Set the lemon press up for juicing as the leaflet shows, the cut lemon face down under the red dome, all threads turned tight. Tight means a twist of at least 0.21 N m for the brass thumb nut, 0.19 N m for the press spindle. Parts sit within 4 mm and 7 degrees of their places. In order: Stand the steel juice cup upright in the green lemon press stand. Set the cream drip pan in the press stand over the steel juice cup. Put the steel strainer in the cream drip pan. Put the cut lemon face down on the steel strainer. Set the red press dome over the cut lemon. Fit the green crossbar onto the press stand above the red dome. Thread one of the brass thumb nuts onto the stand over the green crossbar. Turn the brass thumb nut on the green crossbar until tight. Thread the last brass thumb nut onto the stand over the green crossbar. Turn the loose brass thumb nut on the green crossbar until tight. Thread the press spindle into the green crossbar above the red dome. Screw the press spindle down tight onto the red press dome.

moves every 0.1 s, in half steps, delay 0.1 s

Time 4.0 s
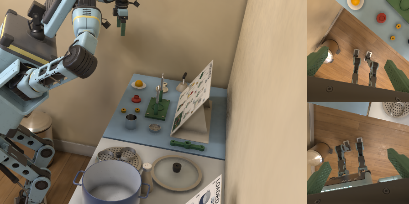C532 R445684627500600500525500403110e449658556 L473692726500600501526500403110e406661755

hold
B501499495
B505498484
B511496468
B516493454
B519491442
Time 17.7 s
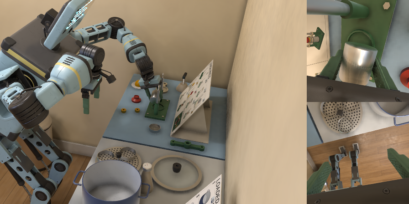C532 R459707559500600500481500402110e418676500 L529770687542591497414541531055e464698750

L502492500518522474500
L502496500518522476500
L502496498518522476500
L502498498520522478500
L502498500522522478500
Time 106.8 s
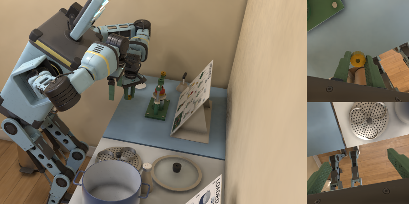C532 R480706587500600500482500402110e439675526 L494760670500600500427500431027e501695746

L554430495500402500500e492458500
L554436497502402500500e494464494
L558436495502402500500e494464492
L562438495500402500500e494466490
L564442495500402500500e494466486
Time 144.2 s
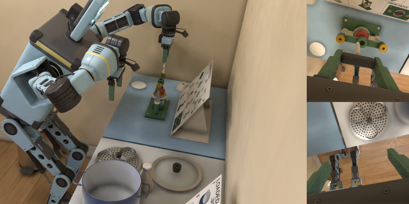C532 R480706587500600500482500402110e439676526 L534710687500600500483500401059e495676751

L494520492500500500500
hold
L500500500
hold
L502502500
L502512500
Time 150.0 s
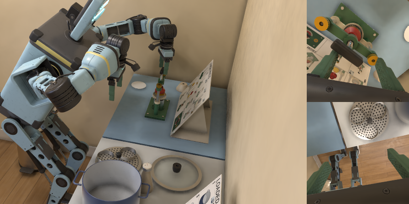C532 R480707587500600500482500402110e439676526 L533727689500600501472500596072e497692755

L448500513498478500500e481494534
L457500529498478502500
L477500540500478502500
L497500544500478502500
L517500536500476500500
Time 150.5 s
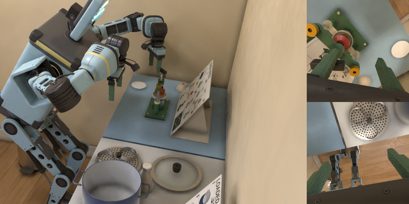C532 R480706586500600500482500402110e439676526 L522727695500600500452500588073e493692763

L532500525502476500500
L540502505502476500500
L540502483500476500500
L529502465500476500500
L513502452500478500500
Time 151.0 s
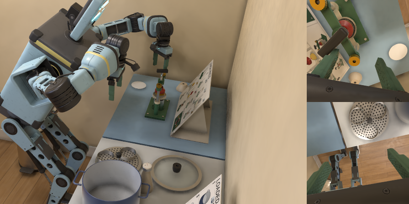C532 R480706587500600500482500402110e439676526 L530728697500600500434500575072e493692762

L493502448500478500500e515488468
L475500452500478500500
L459500463500478500500
L450500481500478500500
L450500503500478500500
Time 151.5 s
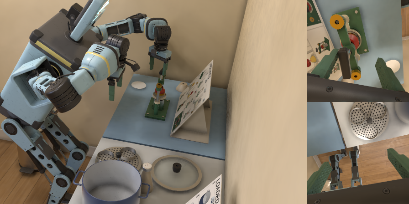C532 R480707586500600500482500402110e439676526 L525728685500600500419500559073e497690755

L458500521500478500500
L473500536500478502500
L493500540500476502500
L513500536500476500500
L530502527500476500500
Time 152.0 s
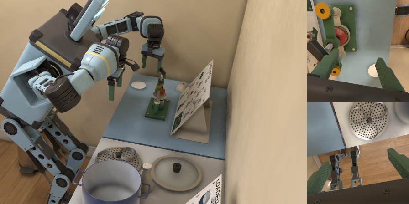C532 R480706587500600500482500402110e439676526 L518728691500600500409500541072e493691761

L542502507500476500500
L544502487500478500500e512490476
L539502467500478500500
L525500452500476500500
L505502446500476500500
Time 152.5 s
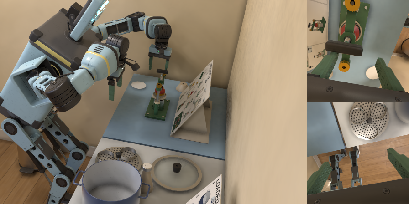C532 R480706587500600500482500402110e439676526 L528728689499600500402499519072e495690759

L487502446500478498500
L469500457500480498500
L456500473500478500500
L454500495498478500500
L456500513500478500500
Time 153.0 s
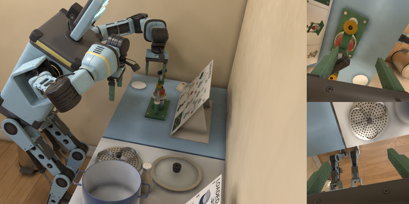C532 R480707586500600500482500402110e439676526 L522729679500600500400500498073e499688751

L471500529500478502500
L491500536500476502500e481494536
L513500536500476502500e486496526
L529500531500476500500
L544502515500476500500
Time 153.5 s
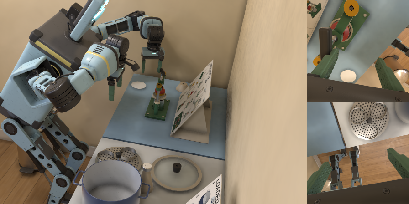C532 R480707587500600500482500402110e439676526 L519729686500600500403500477072e495688758

L548502501500478500500
L528502509
L508500522500496498500
L516500520
L534500505
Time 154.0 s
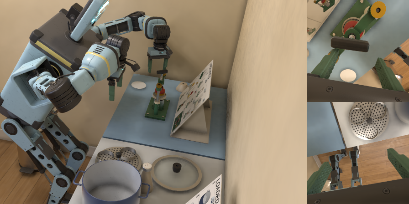C532 R480707587500600500482500402110e439676526 L526729690500600500407500464072e495689759

L536500479
L527500458
L513500468
hold
L500500500500500500500
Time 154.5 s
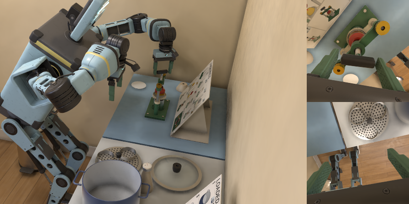C532 R480707586500600500482500402110e439676526 L533729685500600500406500465072e498689752

hold
hold
L500500500500492500476e498490500
Le498490500
L500500500500532500500
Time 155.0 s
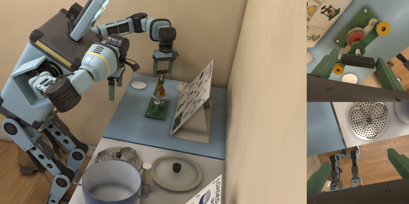C532 R480706587500600500482500402110e439676526 L533729685500600500408500461065e498688752

L502502502500580500500
L502502502500602500500
L502502502500606500500e500506502
L502502500498606500500
L502502500498604500500
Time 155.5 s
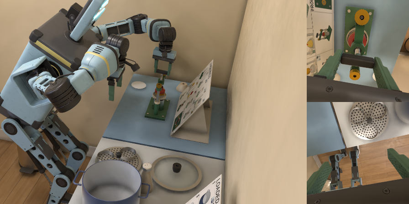C532 R480707586500600500482500402110e439676526 L533729685500600500407500538060e498690752

L502502500498604498500e502510500
L502502500498606498500
L504502500498606498500e500504502
L504502500498602500500
L504502500496586500500
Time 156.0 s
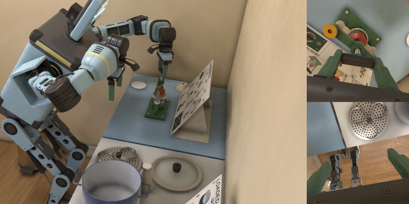C532 R480706587500600500482500402110e439676526 L532729685500600501480499598059e499692751

L504502500496564500500
L504502500496536500500
hold
hold
L502500500500500500500
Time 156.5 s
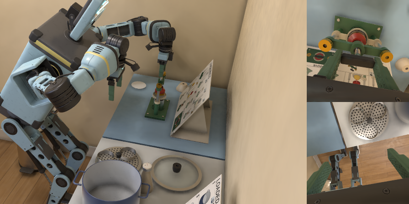C532 R480706587500600500482500402110e439676526 L532729685500600501519499598059e499693751

hold
hold
hold
L500500500
hold
hold
hold
L500500500500500500514
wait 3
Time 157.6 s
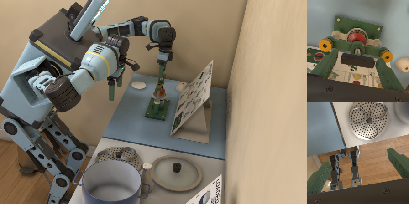C532 R480707587500600500482500402110e439676526 L532729685500600502519499598073e499693751

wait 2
L502478500496502500500e496480500
L500454500e492462502
L478442504e486454510
L454446507e480452518
L436452513e475460528
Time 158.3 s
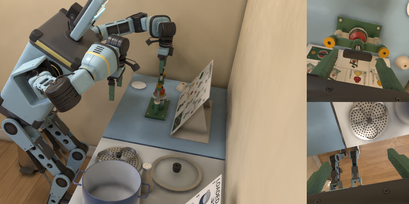C532 R480706587500600500482500402110e439676526 L531721685500600500520500598073e498687752

L428464515e477476530
L436474513e482486526
L452482511e486488518
L474490506
hold
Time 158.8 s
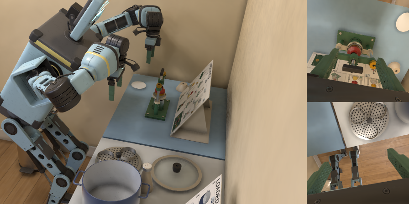C532 R480706587500600500482500402110e439676526 L514712688501600500520500598073e492680759

hold
L500502500
hold
hold
hold
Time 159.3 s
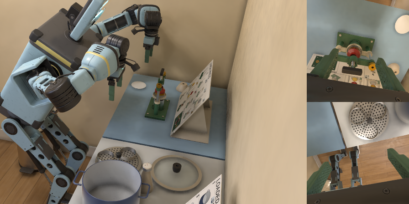C532 R480707587500600500482500402110e439676526 L513712688500600500520500598073e492680759

hold
hold
hold
hold
hold
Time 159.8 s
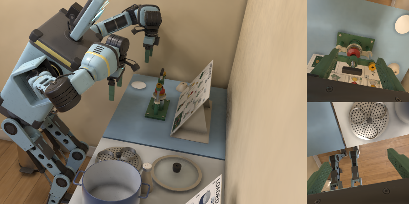C532 R480707587500600500482500402110e439676526 L513712688500600500520500598073e492680759

hold
hold
hold
hold
hold
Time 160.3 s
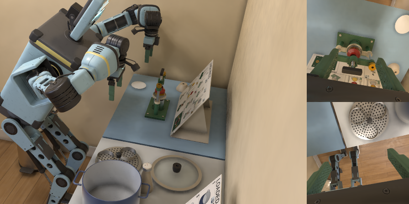C532 R480707587500600500482500402110e439676526 L513712688500600500520500598073e492680759

done
